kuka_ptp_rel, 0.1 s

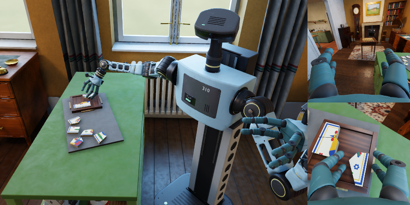R joints -39 51 62 64 -94 63 -148, 263 -766 822, 61 -15 -78, -14 -99 8, 65, tips 19 -41 131, 19 40 131, -19 41 131, -19 -41 131. L joints 16 41 62 130 -80 92 -100, 360 371 1241, 85 -52 -7, -52 -85 -7, 112, tips 19 66 131, 19 -66 131, -19 -66 131, -19 66 131. Torso joints 648. Base. Camera 872 533 1644, -57 -62 -54, -75 67 2

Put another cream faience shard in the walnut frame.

R: PTP_REL {A1 -0.67, A2 -0.01, A3 0.79, A4 1.07, A5 0.24, A6 0.99, A7 0.00}
R: GRIP(65.3)
